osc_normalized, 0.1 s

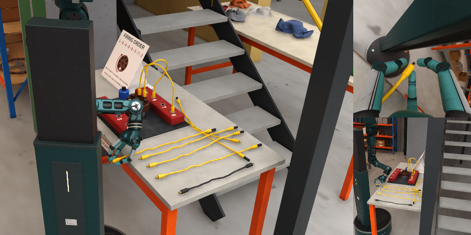R 10 -152 865, -40 55 -73, 50 80 34, 26, tips 0 -22 152, 18 11 152, -19 11 152. Base. Camera -1489 -390 1952, 87 -1 -50, 2 -100 6

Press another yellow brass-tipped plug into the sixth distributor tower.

[0.006, -0.005, -0.004, -0.002, -0.007, -0.007, 0.64, 0.000, 0.000, 0.000, 0.000, 0.000, 0.000, 0.000, 0.000, 0.000, 0.000, 0.000, 0.000]
